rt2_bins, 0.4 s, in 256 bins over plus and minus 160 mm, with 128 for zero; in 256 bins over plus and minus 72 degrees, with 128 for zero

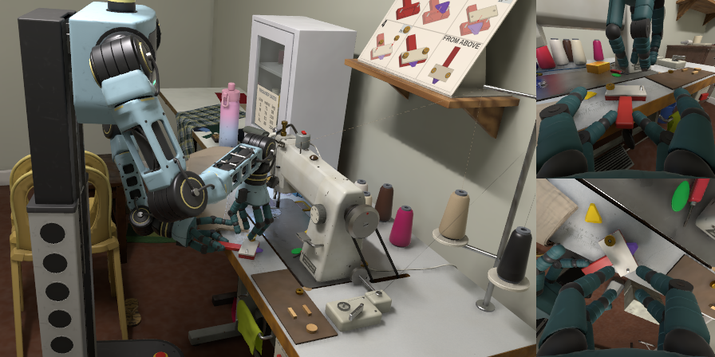R 365 -87 76, -4 -4 -100, 70 -72 0, 26, tips 19 -21 131, 19 21 131, -19 21 131, -19 -21 131. L 302 -43 25, 95 -30 -8, -30 -96 0, 112, tips 19 70 129, 19 -59 132, -19 -19 131, -19 16 130. Base. Camera 178 -1288 738, 17 90 -39, 99 -15 8

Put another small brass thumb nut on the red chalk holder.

0 138 98 129 127 128 204 195 128 128 128 128 128 128 128 128 128 128 128 128 128 128 128 128 128 128 0 128 128 128 128 128 128 128 128 128 128 128 128 128 128 128
